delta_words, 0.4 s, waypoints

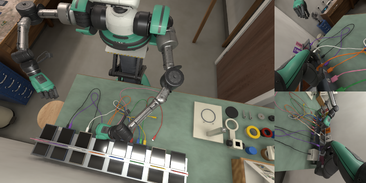R -457 674 287, -22 92 -31, 80 -1 -60, 15, tips 17 26 106, 18 68 108, 6 43 74, -10 40 66, -22 39 60. L -183 792 118, -15 98 -8, 95 12 -29, 1, tips 18 -34 106, 19 -56 107, 7 -45 63, -10 -43 56, -22 -42 51. Base. Camera 909, 0 91 42, 100 0 0

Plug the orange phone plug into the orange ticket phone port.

R right 0 open 1t501500500i500500500m500500500r500500499l501500500 L up 1 ccw 1 close 1t501490496i503511492m500500500r500500500l500500500 B500500500
